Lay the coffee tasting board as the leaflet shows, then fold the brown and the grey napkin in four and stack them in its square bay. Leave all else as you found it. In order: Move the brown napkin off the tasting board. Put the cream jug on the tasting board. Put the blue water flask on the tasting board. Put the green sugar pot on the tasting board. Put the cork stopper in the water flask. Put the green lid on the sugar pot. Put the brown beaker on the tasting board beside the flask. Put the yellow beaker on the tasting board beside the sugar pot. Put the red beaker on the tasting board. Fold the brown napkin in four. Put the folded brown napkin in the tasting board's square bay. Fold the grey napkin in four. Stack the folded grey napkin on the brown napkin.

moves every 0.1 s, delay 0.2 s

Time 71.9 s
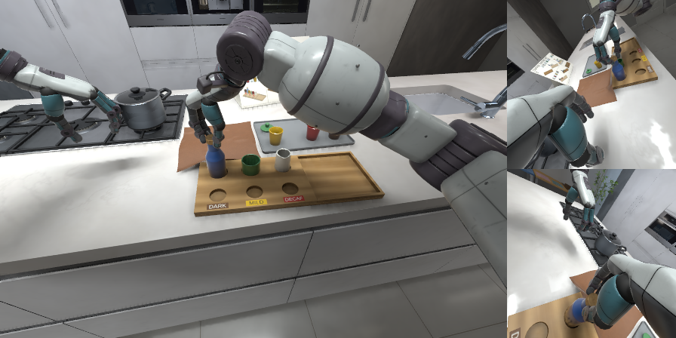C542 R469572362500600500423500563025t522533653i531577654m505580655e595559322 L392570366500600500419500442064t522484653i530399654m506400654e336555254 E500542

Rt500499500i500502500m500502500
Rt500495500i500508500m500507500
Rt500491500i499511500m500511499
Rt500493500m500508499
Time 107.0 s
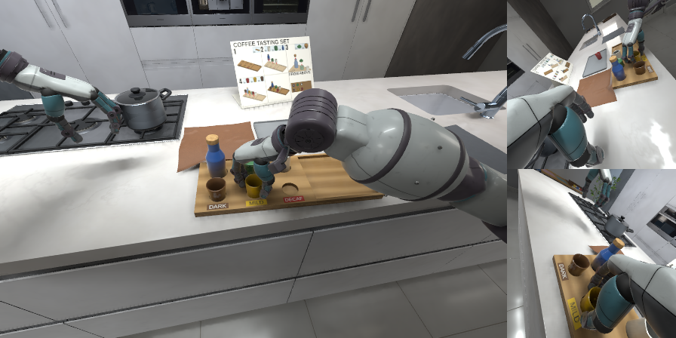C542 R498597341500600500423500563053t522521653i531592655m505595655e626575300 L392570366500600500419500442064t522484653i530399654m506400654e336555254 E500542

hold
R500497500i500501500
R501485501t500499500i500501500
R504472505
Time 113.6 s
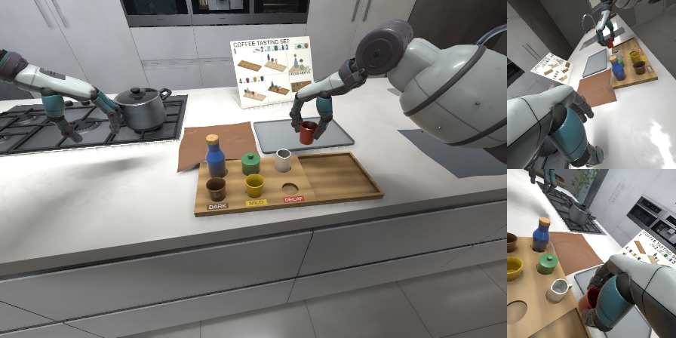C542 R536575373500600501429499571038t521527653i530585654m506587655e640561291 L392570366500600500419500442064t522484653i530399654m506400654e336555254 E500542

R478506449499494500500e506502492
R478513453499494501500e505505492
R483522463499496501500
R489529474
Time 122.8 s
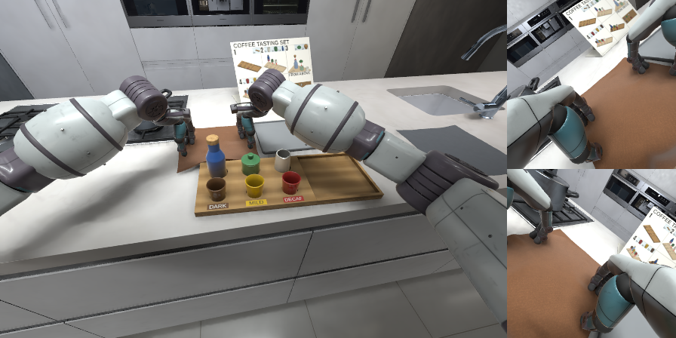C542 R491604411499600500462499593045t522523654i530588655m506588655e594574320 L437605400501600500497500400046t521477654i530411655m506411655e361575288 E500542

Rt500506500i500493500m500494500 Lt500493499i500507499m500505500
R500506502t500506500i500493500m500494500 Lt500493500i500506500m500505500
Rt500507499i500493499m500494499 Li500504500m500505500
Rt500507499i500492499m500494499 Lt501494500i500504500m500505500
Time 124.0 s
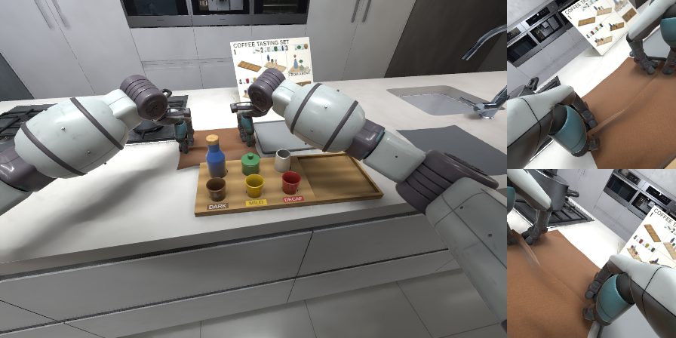C542 R491604411499600500462500593011t521537654i530567655m506569655e593573320 L437605400500600499497499400012t522462654i530429655m506429654e362575289 E500542

Rt500508500m500495500 L499507502500500500500t500493499i500505500m500505500
Rt501509499m500495499 Lt500492499i500506500m500505500
Rt501509499 L499506502t500491499i500506499m500505500
R500507503500500500500t501511499 L499506502499500500500t500492499
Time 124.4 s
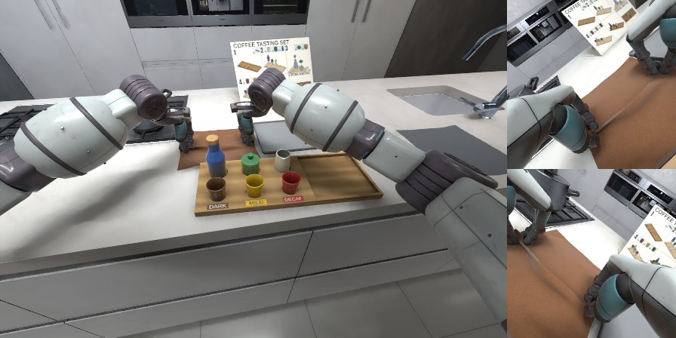C542 R491604410499600498462501592000t521542654i530560654m506563655e593573320 L437605400501600498496498400004t522459654i530434655m506436655e361575289 E500542

R501506503m500499500 Lt500494498m500502499
R501506502499500500500t501511498 L499507502t501483494i499511496m501505497
Rt501514496i500495498m500498499 Lt502473490i499518493m501508496
R500506503t502524491i499488495m500494497 Lt503467487i498521491m501510495
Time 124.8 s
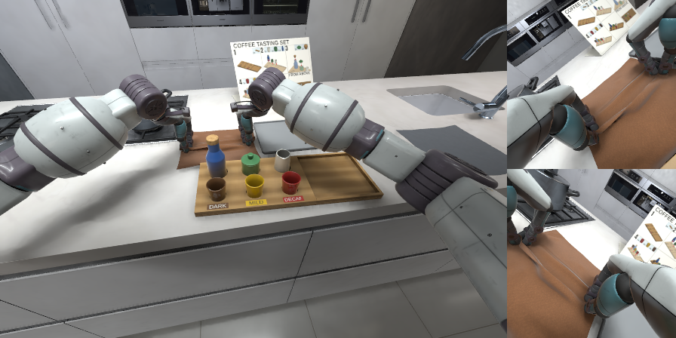C542 R491604410499600498462502592000t521545655i530561654m506561654e593573320 L437605400501600498496498400000t522456654i530436655m506439655e362575289 E500542

Rt504533486i498481491m501491495
R500506502i498481491
R500505501499500500500
R500505502
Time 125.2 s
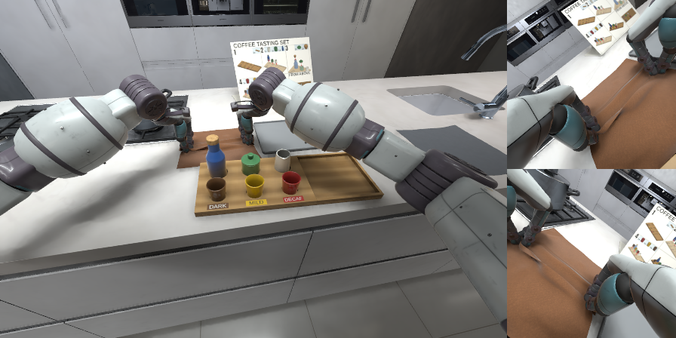C542 R492604410499600497462502592000t520551654i531561654m506558653e593573320 L437605400501600498496498400000t521454654i533439655m506441654e362575289 E500542

R500505502
hold
hold
R500499502502501499500 L500500502
R500491501504501499500 L500492501502500501500
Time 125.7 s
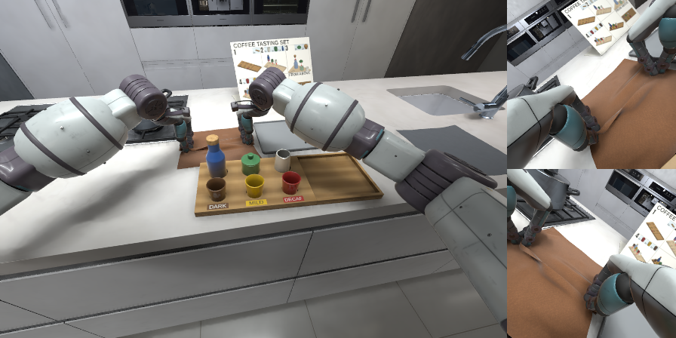C542 R492604410499600496462503592000t520551653i531561654m507558653e593573320 L437605400501600498496498400000t521454654i533439655m506441654e362575289 E500542

R500482501 L500483501
R500476500 L499477500
R500482499 L500482499
R500493500 L500492499
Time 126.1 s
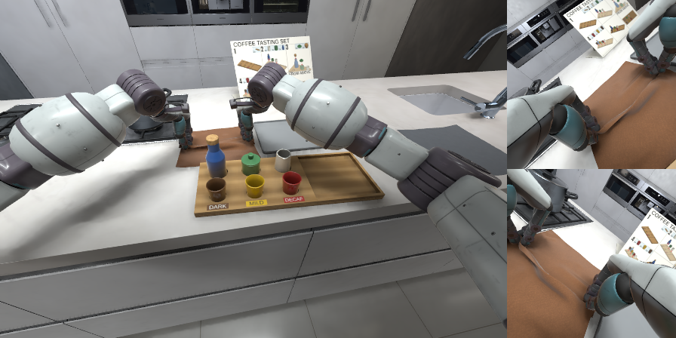C542 R492598410500600500463500593000t521552653i531561654m507558653e594571320 L437600399500600499496499400000t521454654i533439655m506441654e362573289 E500542

Rt501500500i499501500m499507502
Ri499503500
hold
Rt501505499i499498499m500502500
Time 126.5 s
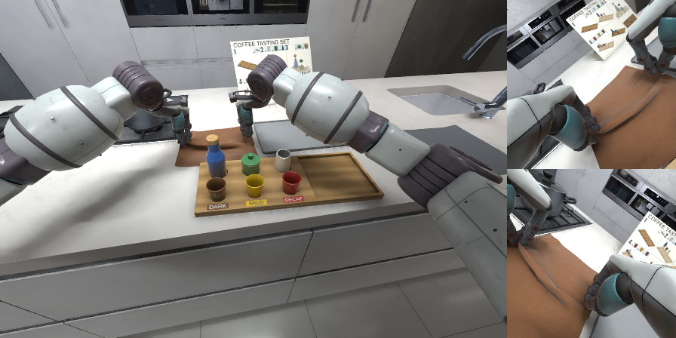C542 R492596410500600500463500593000t521551653i531563655m506560653e593570320 L437598399500600499496499400000t521454654i533439655m506441654e362572289 E500542

R500498500t502508498i499495498m500498499 L500498500
R499489503t502505498i500496499m500499499 L500488504500499500500
R498478505t501502499i500498499 L500476505
R499466499t501501499i500499499e498480506 L501463500
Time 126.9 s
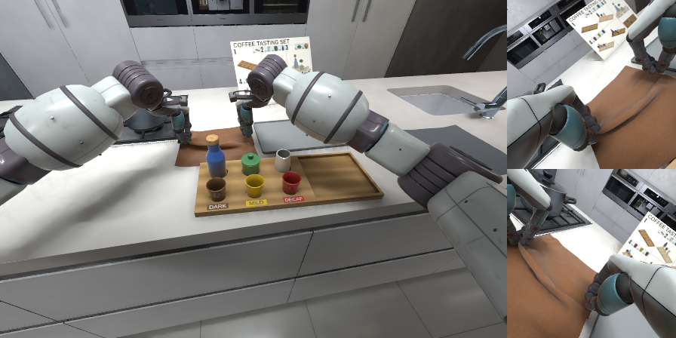C542 R492596410500600500463500593000t520552653i530565655m506564654e593570321 L437597399500600499496499400000t521454654i533439655m506441654e362572289 E500542

R500460489t501502499 L502457490501500501500
R503456478501500499500t501504499i500498499 L504455479e494480501
R505460470 L506459470e491481497
R506463465500500500500 L505463466
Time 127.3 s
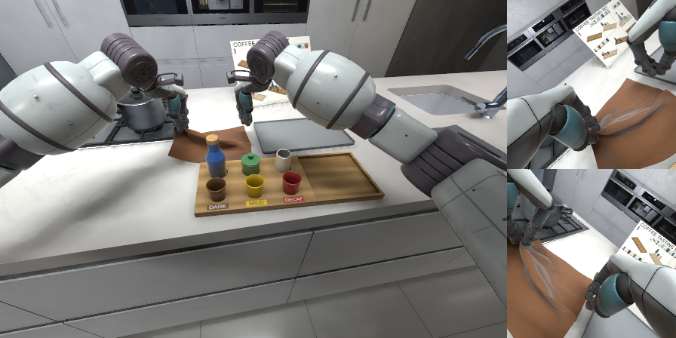C542 R492582408500600500462500593000t520551653i530565654m506564654e593563322 L438582398500600500497500400000t521454654i533439655m506441654e362567291 E500542

R505467465 L506467467
R505473471 L505473473
R503480479 L504480479
R502490489 L502490489
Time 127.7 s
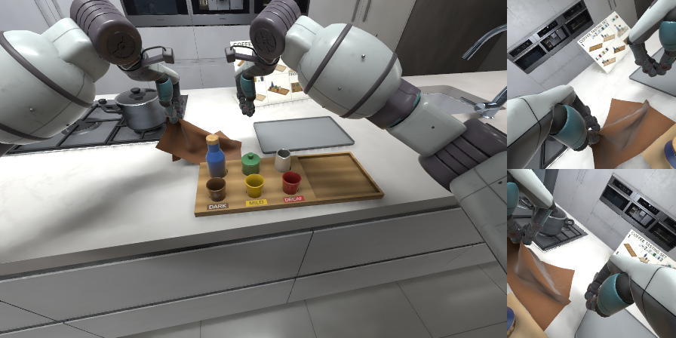C542 R494567395500600502463498593000t520552653i530565654m506564654e598558321 L440567385500600501497501400000t521454654i533439655m506441654e359561290 E500542

hold
L500501500
Rt501503499 L500500501499500500500
L500500500
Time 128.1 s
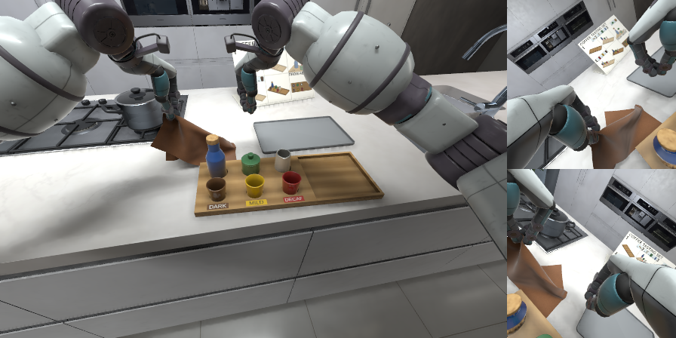C542 R495563390500600501463499593000t520552653i530565654m506564654e600556321 L441563381500600501497501400000t521454654i533439655m506441654e358559289 E500542

R500499499
hold
hold
hold
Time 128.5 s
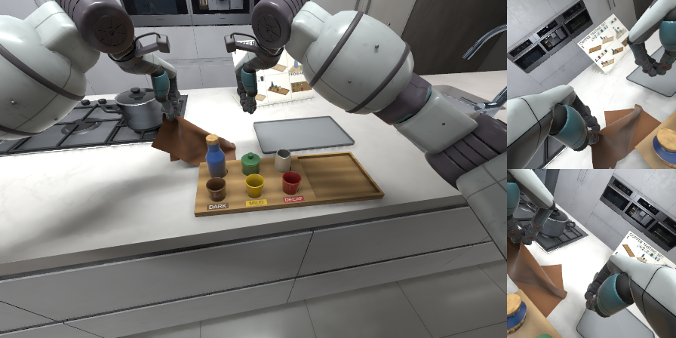C542 R495563390500600501462499593000t520551653i530565654m506564654e600555321 L441563381500600500497500400000t521454654i533439655m506441654e358559290 E500542

hold
hold
hold
hold
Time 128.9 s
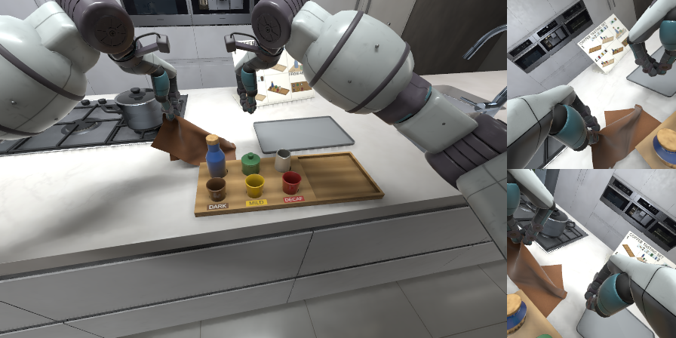C542 R495563390500600501462500593000t520551653i530565654m506564654e600555321 L441563381500600500497500400000t521454654i533439655m506441654e358559290 E500542

hold
Ri500498500
hold
Rt501502499
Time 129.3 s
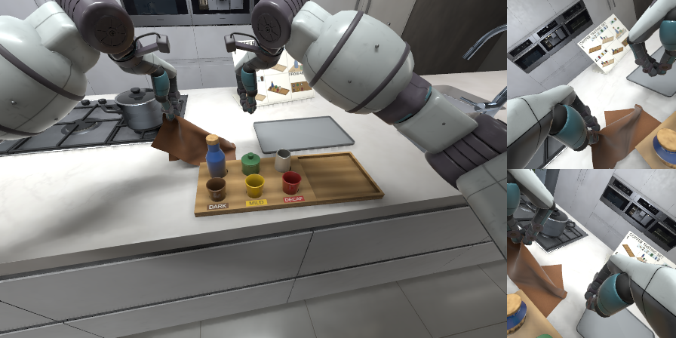C542 R495563390500600501462500593000t520551653i530565655m506564654e600556321 L441563381500600500497500400000t521454654i533439655m506441654e358559290 E500542

hold
hold
R494508504e496499502
R488517507500499500500t501496500i500505500m500506501
R483523509t501482501i501518501m500517502
